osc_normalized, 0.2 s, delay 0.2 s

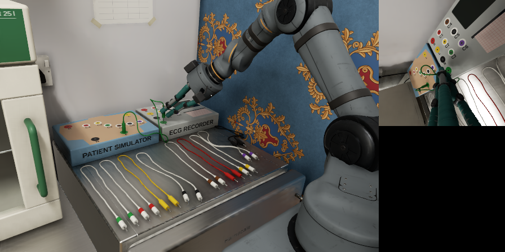R 694 -100 100, 61 40 -69, 17 -91 -38, 13. Camera -55 392 451, 72 -56 -41, -60 -80 5

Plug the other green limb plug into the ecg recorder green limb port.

[-0.001, 0.001, -0.036, 0.000, 0.000, 0.000, 1.00]
